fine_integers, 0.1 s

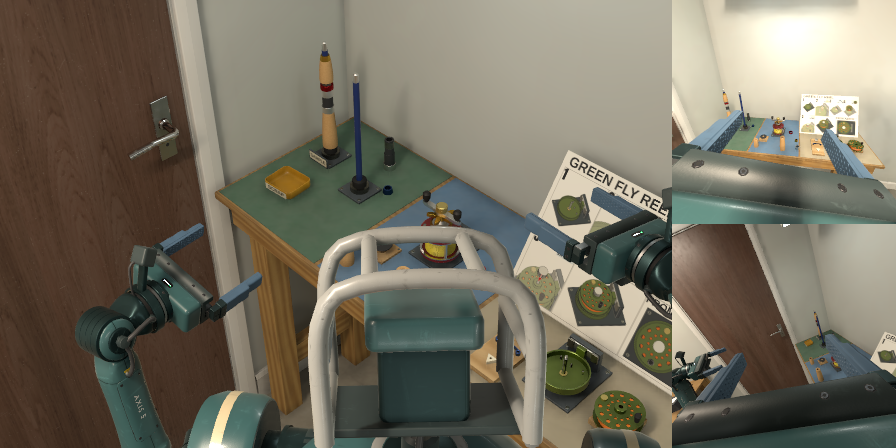R 409 -155 555, 72 69 -7, 68 -72 -14, 110. L 396 310 439, 84 -53 -7, -53 -82 -22, 110. Base. Camera -542 -42 1336, 74 15 -65, 16 -99 -4
40889,-15548,55521,-18485,-5973,-16310,11000,39619,31031,43878,19789,-8190,19677,11000,0,0,0

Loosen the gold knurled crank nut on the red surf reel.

40964,-15458,55523,-18493,-5979,-16303,11000,39680,31105,43840,19786,-8179,19670,11000,1851,2327,-419
